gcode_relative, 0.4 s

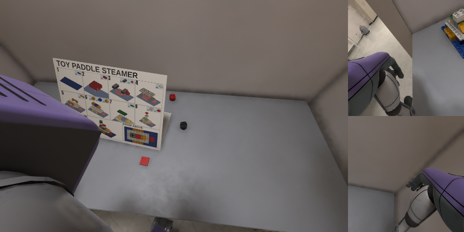R 494 -193 599, 0 0 -100, 100 0 0, 96, tips 15 -12 123, 21 106 124, 4 106 125, -13 107 122. L -7 481 94, 2 0 -100, 73 -68 2, 27, tips 16 -17 107, 16 -77 108, 7 -43 74, -10 -41 66. Base. Head 30 55. Camera 127 35 614, 50 29 -82, 50 -87 0

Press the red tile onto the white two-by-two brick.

T2 G91 G1 X-0.5 Y0.3 Z0.5 A0.0 B0.0 C0.0 S27.7
M100 (base) 18.6 -46.7 2.7
